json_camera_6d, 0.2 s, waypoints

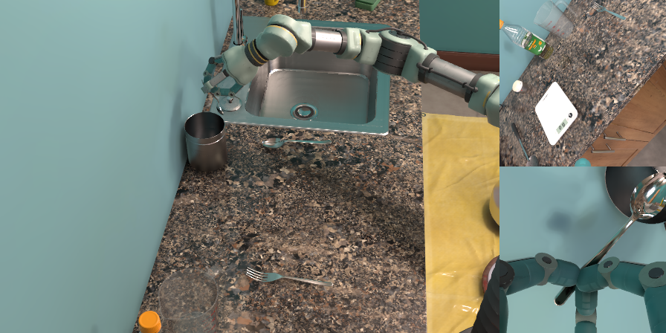R -103 -188 1652, -74 44 51, 27 89 -38, 0, tips 0 -11 133, 3 1 131, -7 7 133. L 492 202 1106, -79 13 60, 49 -45 75, 142, tips 0 82 147, 71 -41 147, -71 -41 147. Camera 2196, -3 -70 -71
{"right": {"position": [-0.103, -0.188, 1.652], "rotation": [0.618, 0.144, 0.773, 0.266, 0.887, -0.378], "gripper": 0.000, "thumb": [0.000, -0.011, 0.133], "index": [0.003, 0.001, 0.131], "middle": [-0.007, 0.007, 0.133]}, "left": {"position": [0.492, 0.202, 1.106], "rotation": [-0.369, -0.885, -0.285, 0.494, -0.447, 0.746], "gripper": 0.142, "thumb": [0.000, 0.082, 0.147], "index": [0.071, -0.041, 0.147], "middle": [-0.071, -0.041, 0.147]}}

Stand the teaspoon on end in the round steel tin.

{"right": {"position": [-0.136, -0.195, 1.668], "rotation": [0.638, 0.361, 0.680, 0.080, 0.847, -0.525], "gripper": 0.000, "thumb": [0.000, 0.001, 0.125], "index": [-0.008, -0.005, 0.121], "middle": [0.007, -0.004, 0.121]}, "left": {"position": [0.492, 0.203, 1.106], "rotation": [-0.369, -0.885, -0.285, 0.495, -0.446, 0.746], "gripper": 0.142, "thumb": [0.000, 0.082, 0.147], "index": [0.071, -0.041, 0.147], "middle": [-0.071, -0.041, 0.147]}}
